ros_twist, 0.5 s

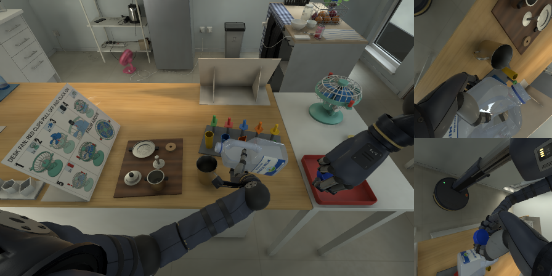R 463 -138 1212, 36 19 -91, -87 41 -26, 33, tips 14 23 124, 23 70 126, 5 71 125, -10 43 56, -22 42 51. L 574 88 1025, 97 26 -2, 7 -20 98, 60, tips 7 -10 124, 22 -85 125, 4 -86 126, -12 -88 122, -28 -88 108. Base. Head 22 48. Camera 126 30 1621, 62 25 -74, 38 -93 0

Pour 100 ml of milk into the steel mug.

right_twist: {linear: {x: 0.000, y: 0.000, z: 0.000}, angular: {x: 0.00, y: 0.00, z: 0.00}}
right_gripper: {position: 0.017}
right_thumb: {thumb_x: 0.000, thumb_y: 0.000, thumb_z: 0.000}
right_index: {index_x: 0.000, index_y: 0.000, index_z: 0.000}
right_middle: {middle_x: 0.000, middle_y: 0.000, middle_z: 0.000}
right_ring: {ring_x: 0.000, ring_y: 0.000, ring_z: 0.000}
right_little: {little_x: 0.000, little_y: 0.000, little_z: 0.000}
left_twist: {linear: {x: 0.003, y: 0.001, z: 0.008}, angular: {x: -0.07, y: -0.03, z: 0.01}}
left_gripper: {position: 0.046}
left_thumb: {thumb_x: 0.000, thumb_y: 0.000, thumb_z: 0.000}
left_index: {index_x: 0.000, index_y: 0.000, index_z: 0.000}
left_middle: {middle_x: 0.000, middle_y: 0.000, middle_z: 0.000}
left_ring: {ring_x: 0.000, ring_y: 0.000, ring_z: 0.000}
left_little: {little_x: 0.000, little_y: 0.000, little_z: 0.000}
cmd_vel: {linear: {x: 0.000, y: 0.000}, angular: {z: 0.000}}
head: {pan: 0.00, tilt: 0.00}
